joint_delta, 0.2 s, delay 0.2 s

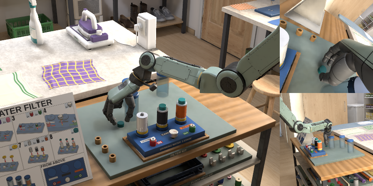R joints -23 30 61 29 -68 -54, 631 352 51, 0 0 -100, 31 95 0, 33, tips 19 30 149, 31 83 150, 8 83 150, -13 48 80. Torso joints 789. Base. Camera -564 955 927, 75 -44 -49, -50 -87 0

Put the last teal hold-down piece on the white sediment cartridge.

R499503475504521488494t500505499i500497500m500497500r500500500
